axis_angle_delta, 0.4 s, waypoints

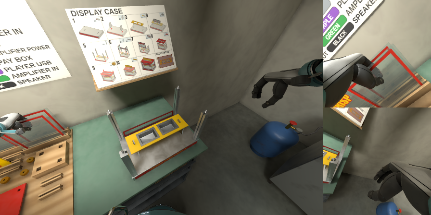R 439 -360 371, 0 0 -100, 100 0 0, 36, tips 15 21 124, 21 72 125, 4 72 126. L 454 653 181, 28 16 -95, -82 -47 -33, 0, tips 15 -38 124, 21 -52 125, 4 -53 124. Base. Head 0 45. Camera 120 0 645, 71 0 -70, 0 -100 0

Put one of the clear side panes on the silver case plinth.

right position: 0.0 0.0 0.0; thumb: 0.0 0.0 0.0; index: 0.0 -0.1 0.0; middle: 0.0 0.0 0.0
left position: 0.1 -0.4 4.4; rotation: -0.50 0.87 -0.02 8.3; thumb: 0.2 -1.7 -0.7; index: 0.0 0.9 -0.4; middle: 0.0 0.3 -0.2
base: 0.0 0.0 0.0
head: 0.1 0.0
